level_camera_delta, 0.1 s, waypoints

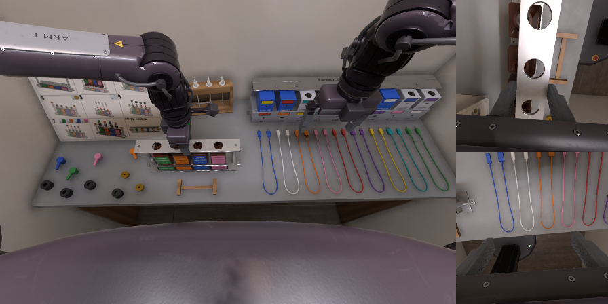R 247 410 297, 0 100 0, 100 0 1, 110. L -122 509 306, 0 100 -1, 2 -1 -100, 43. Base. Camera 677, 0 88 48, 100 0 0

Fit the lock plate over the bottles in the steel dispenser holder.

R499500500 L497508521501500500492 B500499500
